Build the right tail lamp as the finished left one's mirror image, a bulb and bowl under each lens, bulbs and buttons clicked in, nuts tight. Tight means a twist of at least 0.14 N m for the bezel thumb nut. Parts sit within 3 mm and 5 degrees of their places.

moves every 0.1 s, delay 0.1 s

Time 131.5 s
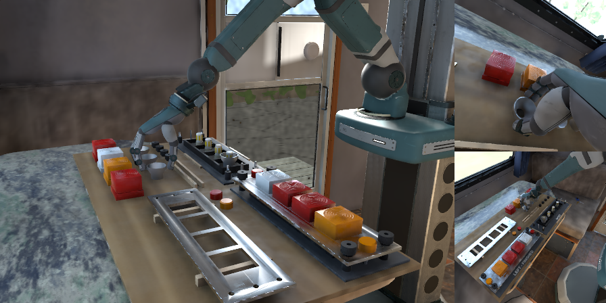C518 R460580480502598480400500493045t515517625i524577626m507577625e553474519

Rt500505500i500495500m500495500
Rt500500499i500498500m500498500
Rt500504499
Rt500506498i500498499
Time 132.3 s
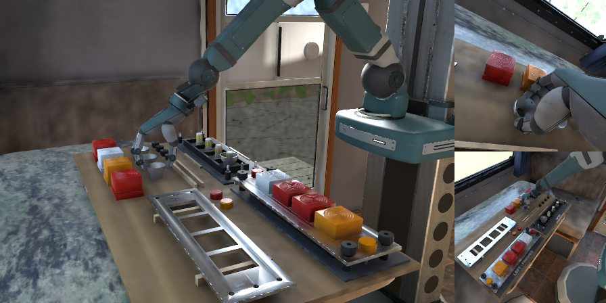C518 R460580480502598480400500493040t515519624i524574625m506574625e553474519

R500492500
R500483500
R502473501
R506468504
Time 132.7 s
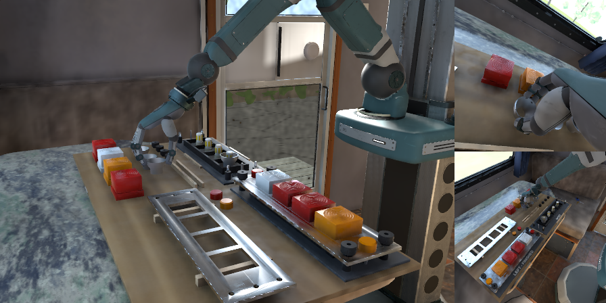C518 R460575480502598480400500493040t515519624i524574625m506574625e554473519

R517473514500501500500
R529483523500503500500
R538492530500504500500
R542497533500504500500
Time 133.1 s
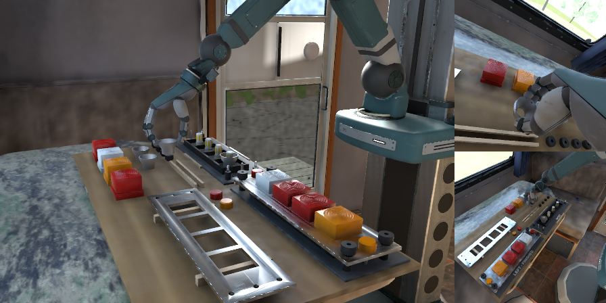C518 R468566487501598480400500495040t515519624i524574625m506574625e563465524

R543500534500504500500
R543500533500504499500
R541501532500504499500
R536501529500504499500
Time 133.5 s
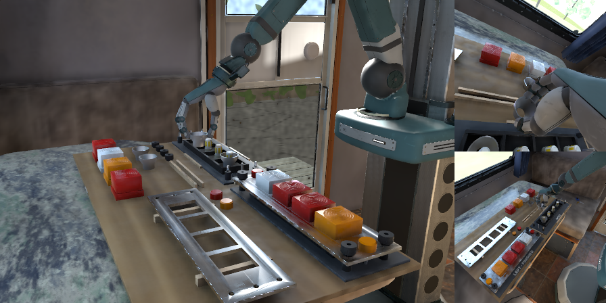C518 R485565500499598479400499501040t515519624i524574625m506574625e577457530

R526503522500503499500
R516504514500502499500
R507504507
hold
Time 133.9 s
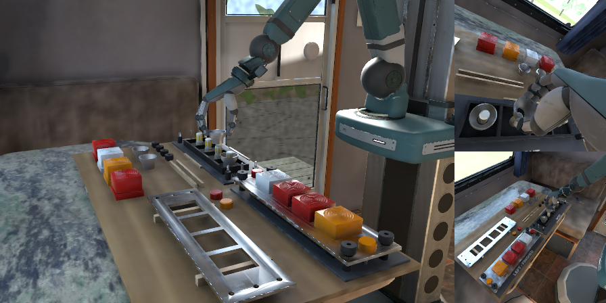C518 R495567508499598480400500506040t515519624i524574625m506574625e586454533

R500500501
R500499500500500500500
hold
R500500500
R500502500
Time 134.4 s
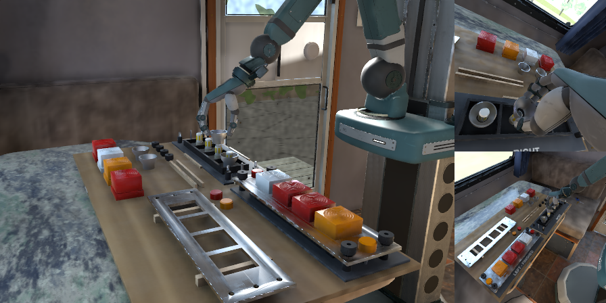C518 R496567508499598480400500506040t515519624i524574625m506574625e586454534

R500504500
R500507500
R500510500
R500512500
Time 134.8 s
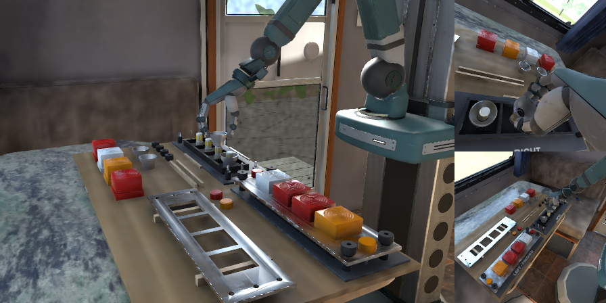C518 R496568508499598480400500506040t515519624i524574625m506574625e585454533

R500512500
R500512501
R500511501
R500510500
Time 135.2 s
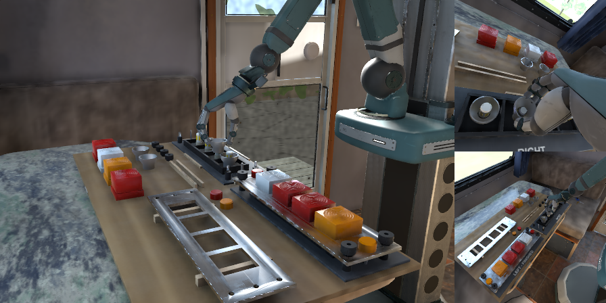C518 R495573508499598480400500506040t515519624i524574625m506574625e581455533

R500508500
R500507500
hold
R500501500
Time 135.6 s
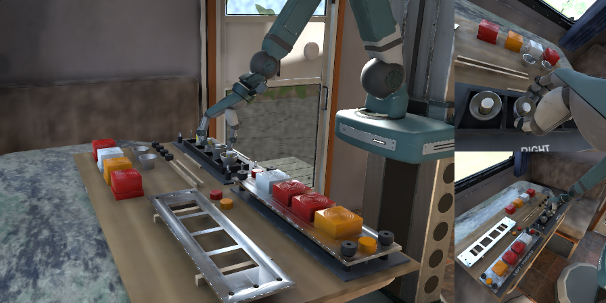C518 R495577508499598480400500506040t515519624i524574625m506574625e578456532

hold
hold
Rt501503500i499498500m500499500
Rt501500500i500499500m500499500
Rt500498500i500502500m500502500
